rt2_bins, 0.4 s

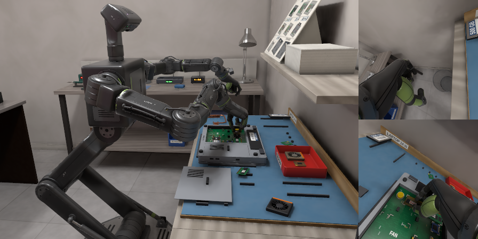R 517 53 55, 0 15 -99, 100 5 1, 5, tips 16 30 124, 16 56 126, 6 44 66, -10 41 58, -21 40 53. L 496 518 83, 0 0 -100, -76 -65 0, 27, tips 16 -17 107, 17 -76 108, 6 -43 74, -10 -40 66, -21 -39 59. Base. Camera 475 -1141 485, -17 94 -31, 99 16 -3

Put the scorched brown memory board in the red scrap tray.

0 145 102 144 128 128 126 255 127 123 130 126 133 131 128 129 127 128 129 128 127 129 128 128 128 128 128 128 128 182 128 128 128 128 128 128 128 128 128 128 128 128 128 128 128 128 128 128
